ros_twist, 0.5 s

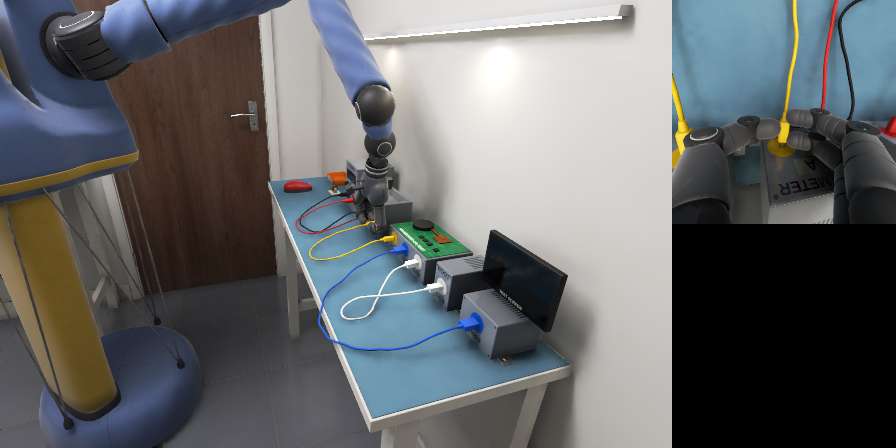R 402 -851 39, 19 17 -97, 60 76 25, 5, tips 0 -15 158, 15 11 159, -15 14 160. Base. Camera -471 -1287 491, 77 48 -42, 53 -85 0

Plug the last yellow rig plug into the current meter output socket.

twist: {linear: {x: 0.013, y: -0.011, z: 0.001}, angular: {x: 0.00, y: 0.00, z: 0.00}}
gripper: {position: 0.000}
thumb: {thumb_x: 0.000, thumb_y: 0.000, thumb_z: 0.000}
index: {index_x: 0.000, index_y: 0.000, index_z: 0.000}
middle: {middle_x: 0.000, middle_y: 0.000, middle_z: 0.000}
cmd_vel: {linear: {x: 0.000, y: 0.000}, angular: {z: 0.000}}
